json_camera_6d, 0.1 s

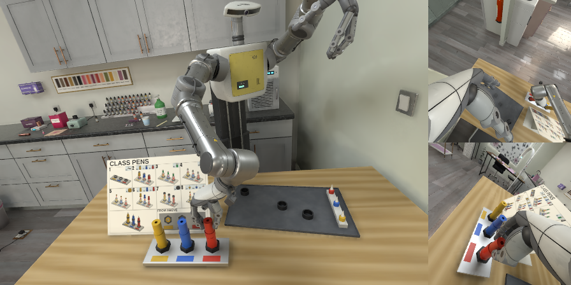R -16 245 643, 13 91 40, -94 -2 35, 20, tips 16 32 134, 26 68 135, 6 69 135, -11 47 60. L 251 -266 541, -58 69 44, -59 -73 36, 104, tips 9 10 133, 25 -112 135, 6 -113 135, -11 -113 131. Base. Camera 593, -12 -91 -40
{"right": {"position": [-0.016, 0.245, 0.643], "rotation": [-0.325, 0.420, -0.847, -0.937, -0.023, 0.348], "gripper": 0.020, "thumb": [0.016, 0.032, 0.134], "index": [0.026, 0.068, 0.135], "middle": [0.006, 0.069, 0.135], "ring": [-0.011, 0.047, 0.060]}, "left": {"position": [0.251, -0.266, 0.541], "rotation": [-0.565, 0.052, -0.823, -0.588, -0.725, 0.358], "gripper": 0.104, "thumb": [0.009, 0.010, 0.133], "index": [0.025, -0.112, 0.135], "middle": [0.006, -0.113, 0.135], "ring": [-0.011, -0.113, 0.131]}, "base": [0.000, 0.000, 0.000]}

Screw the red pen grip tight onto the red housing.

{"right": {"position": [-0.016, 0.245, 0.643], "rotation": [-0.342, 0.421, -0.840, -0.931, -0.031, 0.363], "gripper": 0.021, "thumb": [0.016, 0.032, 0.134], "index": [0.026, 0.069, 0.135], "middle": [0.006, 0.070, 0.135], "ring": [-0.011, 0.047, 0.060]}, "left": {"position": [0.250, -0.266, 0.541], "rotation": [-0.566, 0.052, -0.823, -0.588, -0.725, 0.358], "gripper": 0.104, "thumb": [0.009, 0.010, 0.133], "index": [0.025, -0.112, 0.135], "middle": [0.006, -0.113, 0.135], "ring": [-0.011, -0.113, 0.131]}, "base": [0.000, 0.000, 0.000]}
